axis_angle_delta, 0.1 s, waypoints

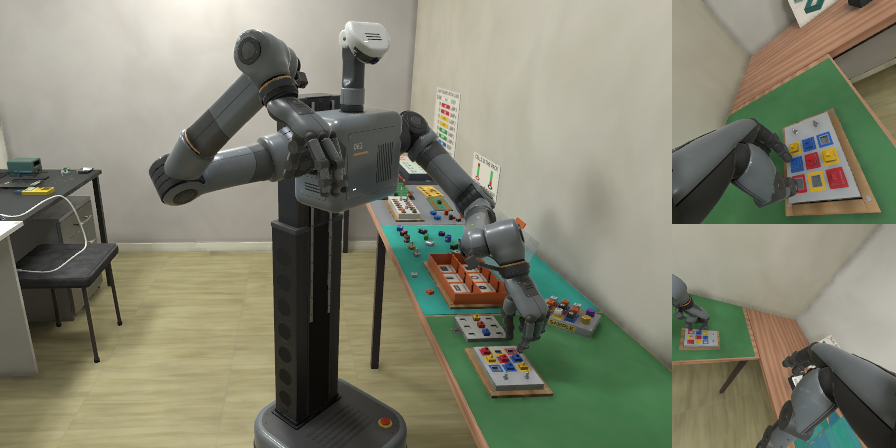R 354 -459 434, 0 0 -100, 100 0 0, 96, tips 17 -13 122, 29 106 123, 6 107 125, -18 107 121. L 601 -82 60, -9 6 -99, -93 36 10, 11, tips 17 -29 124, 25 -69 127, 6 -43 74, -13 -40 66. Base. Camera 918 -1036 644, -62 71 -34, 74 67 2

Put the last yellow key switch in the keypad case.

right position: 0.0 0.0 -0.1
left position: -0.1 0.0 0.0; rotation: -0.95 -0.30 -0.11 0.2; gripper: 0.9; thumb: 0.0 0.0 -0.1; index: 0.0 0.4 -0.2; middle: 0.0 0.0 0.0; ring: 0.0 0.0 0.0
base: 0.0 0.0 0.0
